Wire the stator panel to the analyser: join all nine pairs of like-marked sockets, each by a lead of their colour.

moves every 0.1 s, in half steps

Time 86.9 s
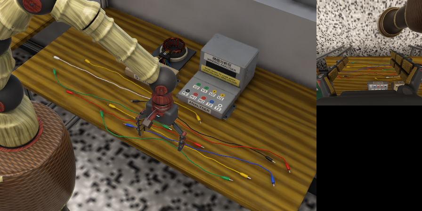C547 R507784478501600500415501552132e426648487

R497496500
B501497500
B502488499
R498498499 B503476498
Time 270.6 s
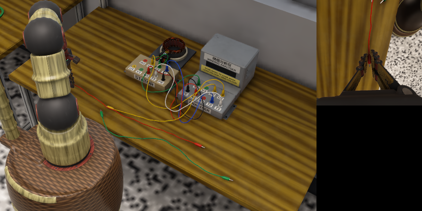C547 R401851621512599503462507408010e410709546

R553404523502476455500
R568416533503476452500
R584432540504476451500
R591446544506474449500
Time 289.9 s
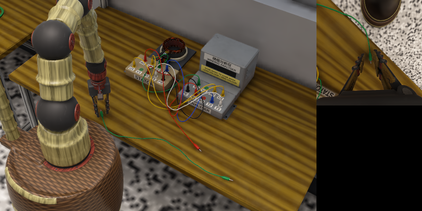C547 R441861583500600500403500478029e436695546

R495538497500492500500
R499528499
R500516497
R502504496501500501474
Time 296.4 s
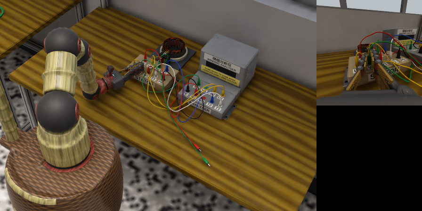C547 R481854650578500562562500422010e427759562

R500496494497500503500
R500496494
hold
hold
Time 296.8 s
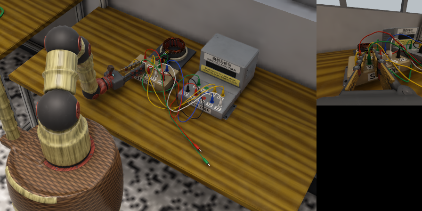C547 R481854649578501562562500422023e427758562

hold
hold
hold
R485492486
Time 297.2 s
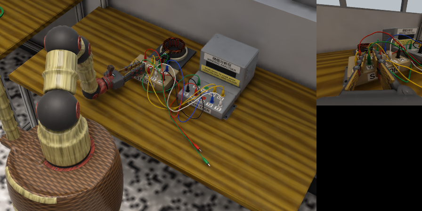C547 R481854649578501562562500422023e427757562

R470484473501502501500
R454464461504510507500
R449442455508518512500
R449420455512528519500
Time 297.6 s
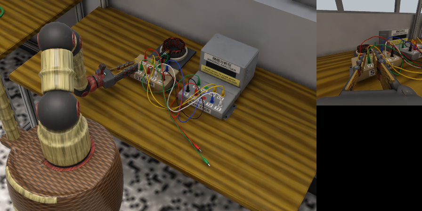C547 R472848643581504558558505418023e420749561

R457408455513538523500
R471398453518548529500
R488404441524554532505
R515426424529562536500
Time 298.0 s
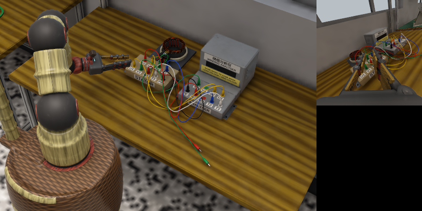C547 R466828631594518529524527407023e411727558

R540454410532568536500
R562480404535570533500
R570496405538572530500
R573504405540572526500
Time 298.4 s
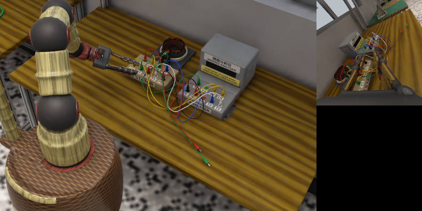C547 R478825612592538491472549418028e418715557

R572506406541572522500
R572506406541572519500
R572506406543574518500
R572506406543574515500
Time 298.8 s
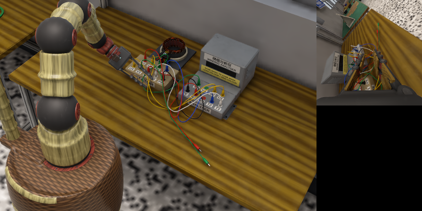C547 R491827596577554466436560452028e433708554

R570506407542574511500
R570504410541574506500
R570506410539574505500
R570506410540574502500
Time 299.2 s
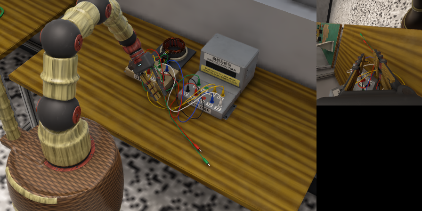C547 R507829576547573450423561517028e451701546

R568506412538574501500
R568506412537574499500
R568506412536574498500
R570504413534574493500
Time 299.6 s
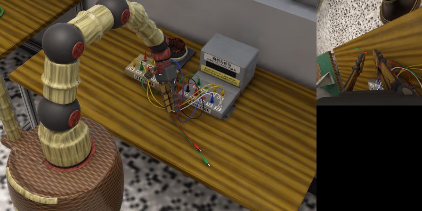C547 R522831559521586453446550568028e466695533

R568504414533576492500
R568508414532576493500
R571506415530576492500
R571506415529576490500
